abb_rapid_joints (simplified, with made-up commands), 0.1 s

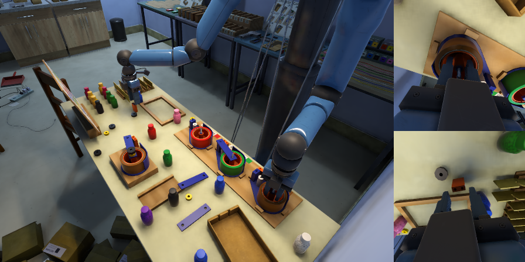R joints 37 23 68 0 -91 -40, 475 -509 59, 0 0 -100, 6 -100 0, 41. L joints 13 -10 106 0 -96 2, 365 281 46, 0 0 -100, 25 -97 0, 28. Torso joints 779. Base. Camera 828 456 694, -47 -59 -66, -78 62 0
T_ROB_R: MoveAbsJ [36.6,22.7,68.1,0.1,-90.8,-40.1], v10, fine, tool0;
T_ROB_R: g_MoveTo 40.5;
T_ROB_L: MoveAbsJ [12.9,-10.1,106.3,0.0,-96.1,1.9], v10, fine, tool0;
T_ROB_L: g_MoveTo 27.6;
Set_torso [779.4];
Set_base [0.0,0.0,0.0];

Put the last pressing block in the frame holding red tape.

T_ROB_R: MoveAbsJ [36.6,23.3,62.9,0.1,-86.2,-40.2], v300, fine, tool0;
T_ROB_L: MoveAbsJ [12.9,-9.8,112.3,0.0,-102.6,1.8], v300, fine, tool0;
